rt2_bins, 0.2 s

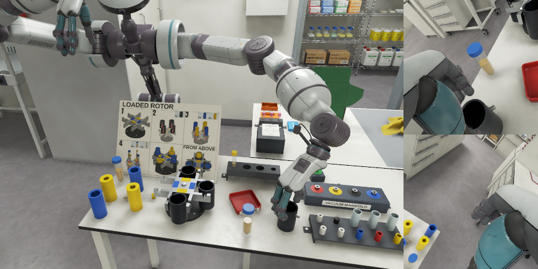R 601 23 518, 0 0 -100, 100 0 0, 119, tips 21 -14 152, 30 130 154, 6 130 155. L 804 701 94, 0 0 -100, -75 66 1, 64, tips 21 -16 153, 30 -101 154, 6 -100 155. Base. Camera 1454 551 698, -86 -14 -50, -15 99 -3

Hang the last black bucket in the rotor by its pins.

0 128 128 128 128 128 128 0 128 128 128 128 128 128 128 128 128 128 128 124 128 128 128 117 128 128 128 128 128 128 128 128 128 128 128 128
